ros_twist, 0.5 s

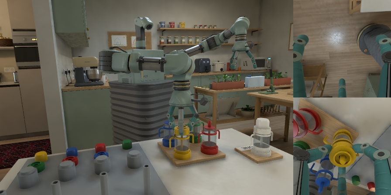R 576 -299 127, 0 0 -100, -46 -89 0, 49, tips 0 -31 146, 29 17 146, -28 16 146. L 526 340 336, 0 0 -100, 0 -100 0, 142, tips 0 82 147, 71 -41 147, -71 -41 147. Base. Camera 1006 -870 373, -72 67 -17, 68 73 -4

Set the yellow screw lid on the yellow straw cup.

right_twist: {linear: {x: -0.003, y: 0.001, z: -0.011}, angular: {x: 0.00, y: -0.01, z: -0.95}}
right_gripper: {position: 0.034}
right_thumb: {thumb_x: 0.000, thumb_y: 0.000, thumb_z: 0.000}
right_index: {index_x: 0.000, index_y: 0.000, index_z: 0.000}
right_middle: {middle_x: 0.002, middle_y: 0.000, middle_z: 0.000}
left_twist: {linear: {x: -0.001, y: 0.001, z: 0.000}, angular: {x: 0.00, y: 0.00, z: 0.00}}
left_gripper: {position: 0.142}
left_thumb: {thumb_x: 0.000, thumb_y: 0.000, thumb_z: 0.000}
left_index: {index_x: 0.000, index_y: 0.000, index_z: 0.000}
left_middle: {middle_x: 0.000, middle_y: 0.000, middle_z: 0.000}
cmd_vel: {linear: {x: 0.000, y: 0.000}, angular: {z: 0.000}}
